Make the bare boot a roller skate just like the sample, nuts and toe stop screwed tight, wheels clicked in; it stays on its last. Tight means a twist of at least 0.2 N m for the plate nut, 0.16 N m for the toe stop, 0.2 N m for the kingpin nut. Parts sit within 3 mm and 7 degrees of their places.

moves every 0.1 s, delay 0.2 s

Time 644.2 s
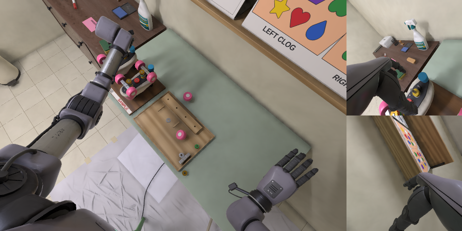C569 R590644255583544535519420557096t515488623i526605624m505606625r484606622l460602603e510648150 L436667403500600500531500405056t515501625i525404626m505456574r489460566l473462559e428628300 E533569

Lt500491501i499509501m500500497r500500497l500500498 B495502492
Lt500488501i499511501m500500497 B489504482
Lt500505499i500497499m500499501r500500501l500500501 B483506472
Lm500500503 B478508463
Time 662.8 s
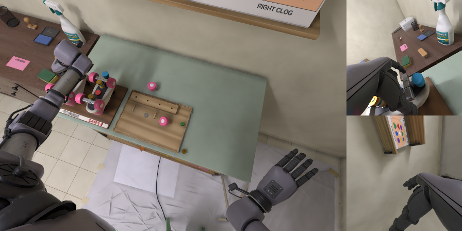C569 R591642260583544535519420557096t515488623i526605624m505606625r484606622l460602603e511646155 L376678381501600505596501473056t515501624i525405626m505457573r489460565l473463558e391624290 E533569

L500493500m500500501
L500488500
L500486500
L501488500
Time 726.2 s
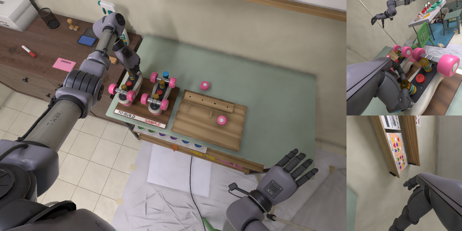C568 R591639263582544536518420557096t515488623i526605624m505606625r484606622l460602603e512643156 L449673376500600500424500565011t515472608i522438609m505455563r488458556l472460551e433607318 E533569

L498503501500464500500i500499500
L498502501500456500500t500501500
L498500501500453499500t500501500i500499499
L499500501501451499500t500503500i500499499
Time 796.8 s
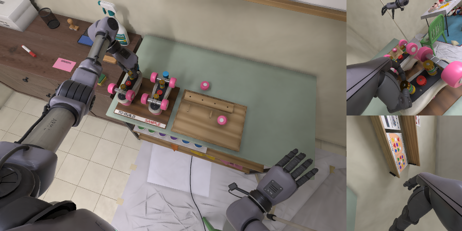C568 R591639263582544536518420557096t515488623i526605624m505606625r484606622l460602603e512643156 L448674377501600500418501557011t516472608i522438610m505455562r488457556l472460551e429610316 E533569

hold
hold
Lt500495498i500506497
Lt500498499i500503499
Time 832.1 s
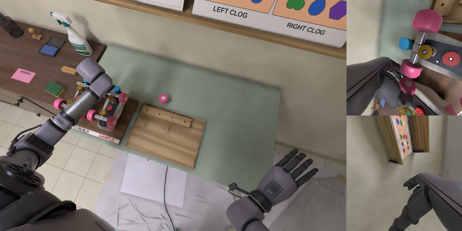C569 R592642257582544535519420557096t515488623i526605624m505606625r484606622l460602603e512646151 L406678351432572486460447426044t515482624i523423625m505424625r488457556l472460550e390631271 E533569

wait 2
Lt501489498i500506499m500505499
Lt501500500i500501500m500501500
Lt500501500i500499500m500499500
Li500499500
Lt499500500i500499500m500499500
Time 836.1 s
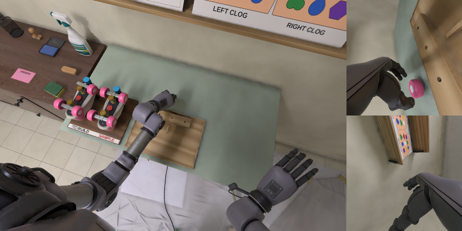C569 R592642257582544535519420557096t515488623i526605624m505606625r484606622l460602603e512646151 L489701349486571569402500480055t515488624i524418625m505418625r489460566l473462560e440652241 E533569

L500501500
hold
L500503501t500502500i500498500m500498500
L500507503
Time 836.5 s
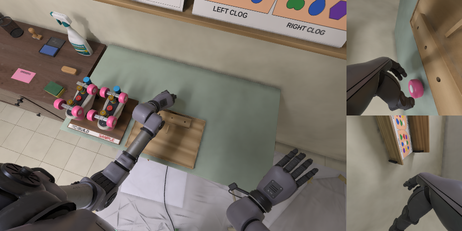C569 R592642257582544535519420557096t515488623i526605624m505606625r484606622l460602603e512646151 L489701349486571569402500480055t515488624i524418625m505418625r489460566l473462560e440652241 E533569

L499511505
L499513507
L499512506
L499510505
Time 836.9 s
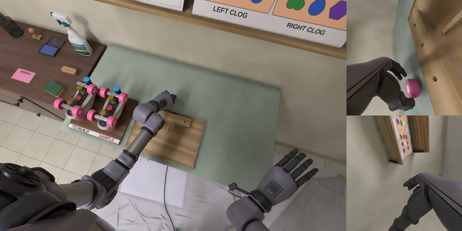C569 R592642257582544535519420557096t515488623i526605624m505606625r484606622l460602603e512646151 L489705351486571569402500480058t515490624i524417625m505417625r489460566l473462560e440652243 E533569

L499508502
L500503501
hold
hold
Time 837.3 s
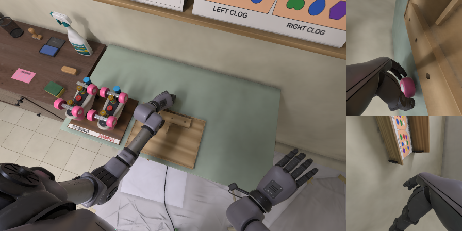C569 R592642257582544535519420557096t515488623i526605624m505606625r484606622l460602603e512646151 L489709352486571569402500480059t515490624i524417625m505416625r489460566l473462560e440652245 E533569

hold
Lt500496500i500503500m500503500
Lt500494500i500505500m500505500
hold
Lt500495500i500505500m500505500
Lt500496500i500505500m500505500
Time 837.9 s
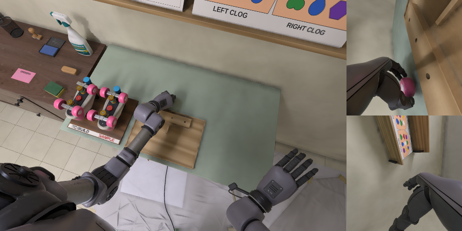C569 R592642257582544535519420557096t515488623i526605624m505606625r484606622l460602603e512646151 L489709353486571569402500480050t515485624i523421625m505421625r489460566l473462560e440652245 E533569

Li500505500m500505500
Lt500496500i500502500m500501500
Lt501487498i500505499m500504499r500500497l500500498
Lt502478496i499508499m500508498
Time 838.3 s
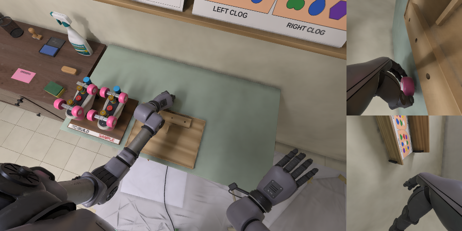C569 R592642257582544535519420557096t515488623i526605624m505606625r484606622l460602603e512646151 L489709353486571569402500480046t515485625i523424626m505424625r489460566l473462560e440652245 E533569

Lt502478495i499510498m500509497r500500497l500500497
Lt502478495i499512498m500511497r500500497
L500496500i499513498m500512497r500500497l500500498
L500489500r500500497l500500498
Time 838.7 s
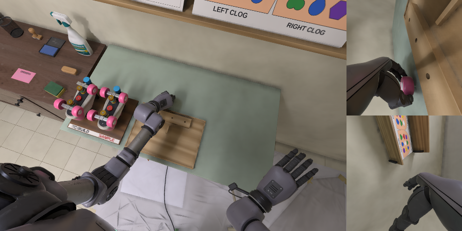C569 R592642257582544535519420557096t515488623i526605624m505606625r484606622l460602603e512646151 L489709352486571569402500480043t515482624i523423625m505424625r489460562l473462557e440652245 E533569

L498482502497498499500r500500497l500500498
L495477506490495497500
L491475511484492495500t502478495m500511497r500499497l500499498
L487475514480490494500
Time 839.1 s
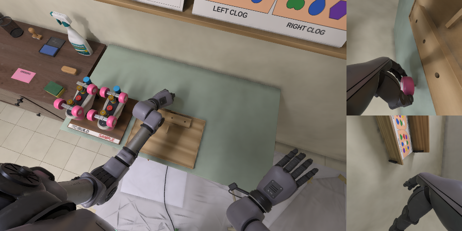C569 R592642257582544535519420557096t515488623i526605624m505606625r484606622l460602603e512646151 L488702353485576564403501477043t515482624i523424625m505424625r489460559l473462555e439652246 E533569

L485476515478489493500
L485476515477488493500r500499499l500499498
L485476516477488492500
L485477516477488491500
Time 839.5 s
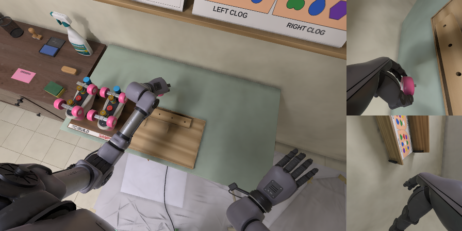C569 R592642257582544536519420557096t515488623i526605624m505606625r484606622l460602603e512646151 L482692358485593534408500461043t515482624i523424626m505424625r488459557l473461553e433649261 E533569

L484477515478488490500r500499499l500499499
L483477514479488489500
L482478514479488487500
L482479515480488486500
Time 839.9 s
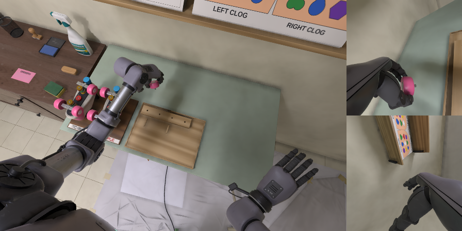C569 R592642257582544536519420557096t515488623i526605624m505606625r484606622l460602603e513646151 L475682363497600499417497445043t515482624i523424626m505424625r488458555l472460551e424642278 E533569

L483478515481488485500
L483479514482488484500
L482480513483488484500
L482481513483488484500
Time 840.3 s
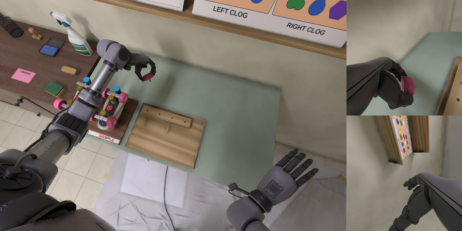C569 R592642257582544536519420557096t515488623i526605624m505606625r484606622l460602603e513646151 L469673369521593471427496432043t515482624i523424626m505424625r488457555l472460551e413631291 E533569

L484482512485489484500
L487485509488491487500
L490489506490493490500
L493493505493495493500
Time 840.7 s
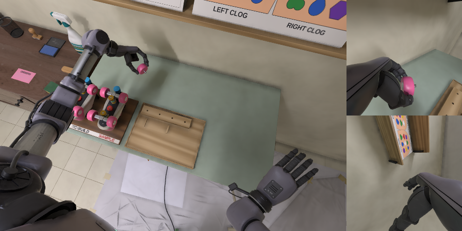C569 R592642257582544536519420557096t515488623i526605624m505606625r484606622l460602603e513646151 L463665373546577457438493422043t515482624i523424626m505424625r488457555l472460551e406623296 E533569

L496496503496497496500
L499498501
hold
L500500500
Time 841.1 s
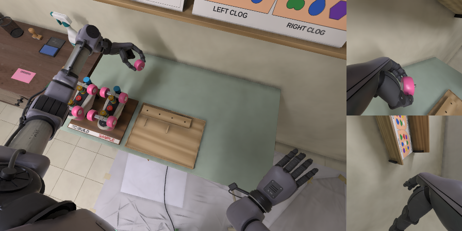C569 R592642257582544535519420557096t515488623i526605624m505606625r484606622l460602603e512646151 L461662374554571454441492419043t515482624i523424626m505424625r488457555l472460551e405621298 E533569

hold
hold
hold
L500501500
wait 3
B498503504
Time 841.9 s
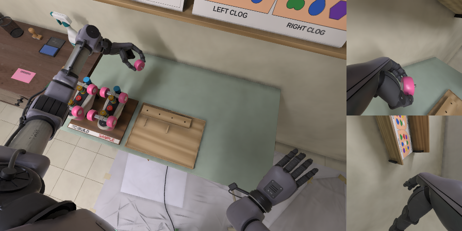C569 R592642257582544535519420557096t515488623i526605624m505606625r484606622l460602603e512646151 L461662374554571454441492419043t515482624i523424626m505424625r488457555l472460551e405621298 E533569

B493513514
B486527528
B480539540
B476546548
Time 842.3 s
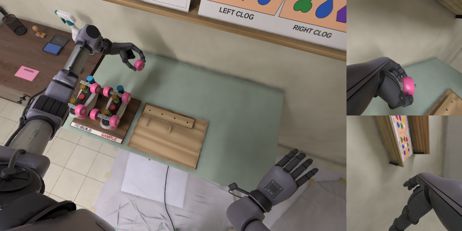C569 R589641265581544540515420558096t515488623i526605624m505606625r484606622l460602603e514646155 L452662375556571457446492417043t515482624i523424626m505424625r488457555l472460551e399621296 E533569

B473549552
Lt503478495 B475546550
B477542545
B484531532
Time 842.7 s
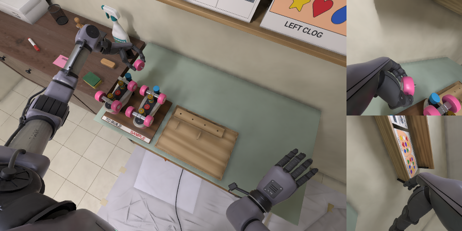C570 R584644262581544539516420558096t515488623i526605624m505606625r484606622l460602603e509649153 L448665374556571456445492417043t515482624i523424626m505424625r488457555l472460551e395623295 E533569

B491518519
hold
hold
hold
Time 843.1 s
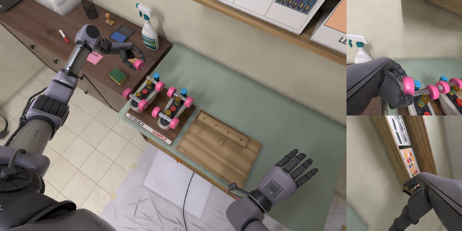C569 R590647262582544536518420557096t515488623i526605624m505606625r484606622l460602603e512651155 L458667377554571455442492419043t515482624i523424626m505424625r488457555l472460551e403626300 E533569

hold
hold
hold
hold
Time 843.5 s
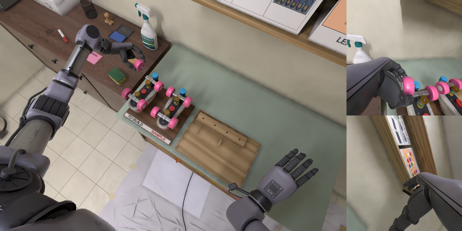C569 R593643260582544537517420557096t515488623i526605624m505606625r484606622l460602603e515647152 L459663374555571455443492418043t515482624i523424626m505424625r488457555l472460551e405622296 E533569

L500505500499499500500
L499512500499498501500
L499520499499497501500
L499525499498496501500
L499525499497496501500
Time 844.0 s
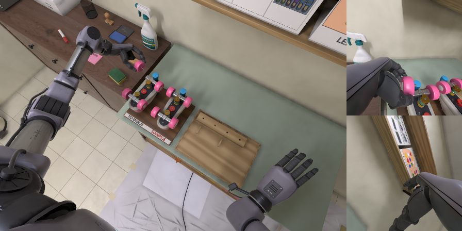C569 R593643260582544537517420557096t515488623i526605624m505606625r484606622l460602603e515647152 L459667374555571456445491417043t515482624i523424626m505424625r488457555l472460551e406623296 E533569

L500522500
L500517501500499501500
L500511500500499500500
L499505500
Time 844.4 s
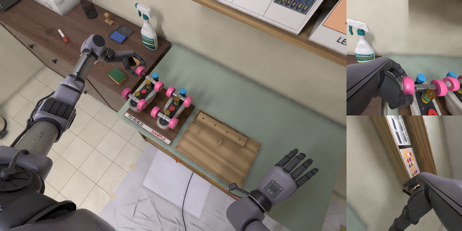C569 R593643260582544537517420557096t515488623i526605624m505606625r484606622l460602603e515647152 L459677374556570456449488415043t515482624i523424626m505424625r488457555l472460551e410625296 E533569

hold
hold
hold
hold
L501500500
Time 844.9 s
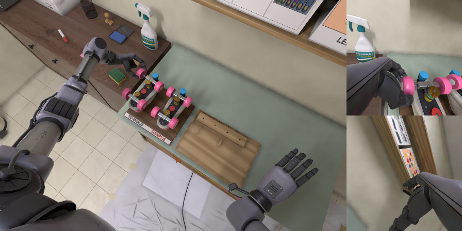C569 R593643260582544537517420557096t515488623i526605624m505606625r484606622l460602603e515647152 L459680374557570456449488415043t515482624i523424626m505424625r488457555l472460551e411626296 E533569

L501499501
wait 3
L501501499
L502501498
L502501497
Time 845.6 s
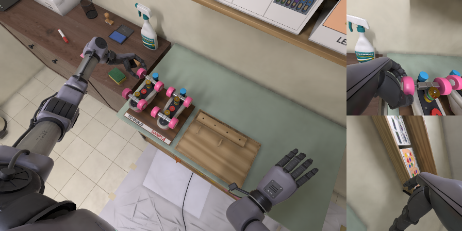C569 R593643260582544537517420557096t515488623i526605624m505606625r484606622l460602603e515647152 L459679374557570456449488415043t515482624i523424626m505424625r488457555l472460551e411626296 E533569

L503500497
L504500498
L504500497
L504500496
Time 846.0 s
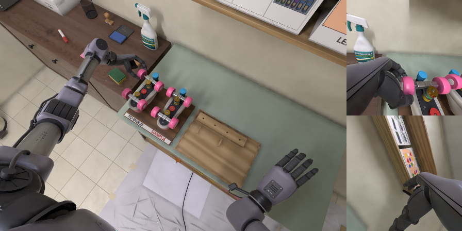C569 R593643260582544537517420557096t515488623i526605624m505606625r484606622l460602603e515647152 L460680373557570456449488415043t515482624i523424626m505424625r488457555l472460551e411627295 E533569

L504501496
hold
hold
L500500500
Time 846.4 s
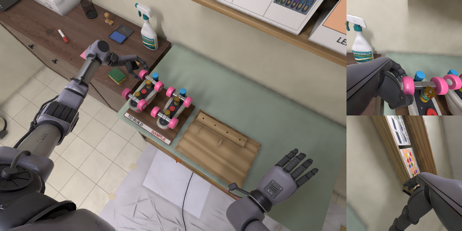C569 R593643260582544537517420557096t515488623i526605624m505606625r484606622l460602603e515647152 L462680371557570456449488415043t515482624i523424626m505424625r488457555l472460551e410628293 E533569

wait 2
Lt501487498i500508499m500506499
Lt500498500i500501500m500501500
Lt500501500i500499500m500499500
hold
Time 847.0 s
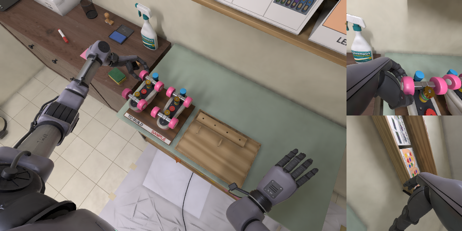C569 R593643260582544537517420557096t515488623i526605624m505606625r484606622l460602603e515647152 L462680371557570456449488415045t515483624i523423626m505424625r488457555l472460551e410628293 E533569

Lt500500499i500499500m500499500
Lt500501500i500499500m500499500
Lt500504500i500496500m500496500
Lt500505501i500496500m500495500r500502504l500502503
Lt500503500m500497500r500503506l501502505
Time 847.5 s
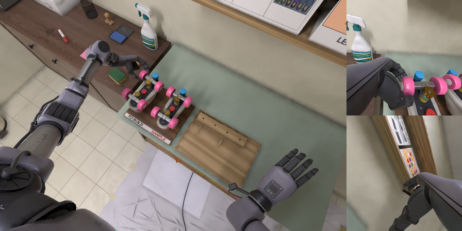C569 R593643260582544537517420557096t515488623i526605624m505606625r484606622l460602603e515647152 L462680371557570456449488415048t515485624i523421626m505422625r488457555l472460551e410628293 E533569

Li500499500r500503507l501502506
Lr500501506l500501505
Lr500499505l500500504
L499497501r500499503l500500502
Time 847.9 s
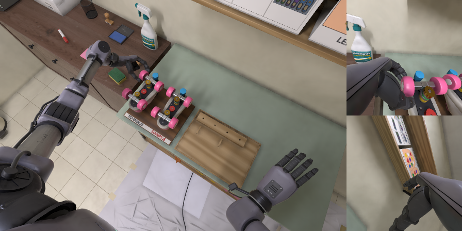C569 R593643260582544537517420557096t515488623i526605624m505606625r484606622l460602603e515647152 L462680371557570456449488415056t515488624i524418626m505418625r489461562l473462556e410628293 E533569

L498492502l500500501
L497487502
L496483503
L495481504
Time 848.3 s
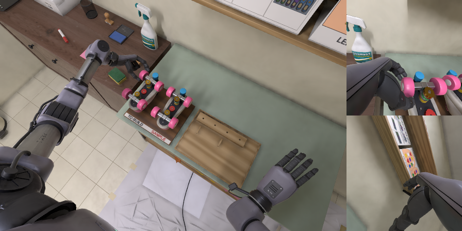C569 R593643260582544537517420557096t515488623i526605624m505606625r484606622l460602603e515647152 L462677372557570456449488415055t515488624i524418626m505418625r489460566l473462559e409627293 E533569

L496484503
L497490502
L499495501
hold
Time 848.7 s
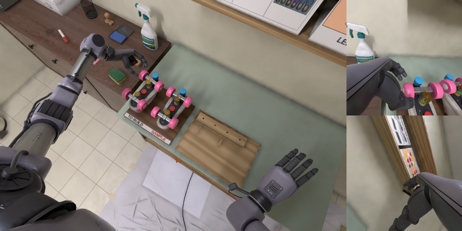C569 R593643260582544537517420557096t515488623i526605624m505606625r484606622l460602603e515647152 L460670373557570456449488415055t515488624i524418626m505418625r489460566l473462559e406625294 E533569

hold
hold
Li500499500
Lt499510501i501487498m500493500r500500504l500500501
Lt499528497i503474493m500482497r500495522l500501512
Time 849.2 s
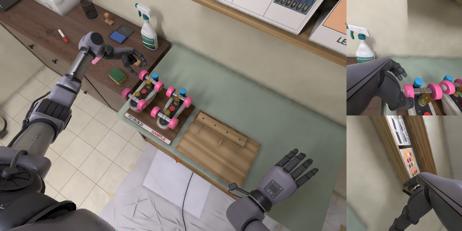C569 R593643260582544537517420557096t515488623i526605624m505606625r484606622l460602603e515647152 L460670373557570456449488415056t515488624i524418626m505418625r489460566l473462559e406624294 E533569

Lt500537491i504458483m500465490r498463545l498485537
Lt501537483i504463481m500460484r494424538l489445542
Lt501524485i503476485r493419515l482414509
Lm500485491r495448495l485428485
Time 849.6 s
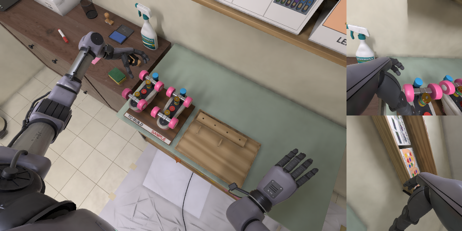C569 R593643260582544537517420557096t515488623i526605624m505606625r484606622l460602603e515647152 L460670373557570456449488415096t515525617i528377611m505385617r487427612l471447598e406624294 E533569

Lm500492494r498476489
Lr499489493l498491490
Lt500503497
L500500499500499501500t500497501i500503503m500504504r500503503l501503504
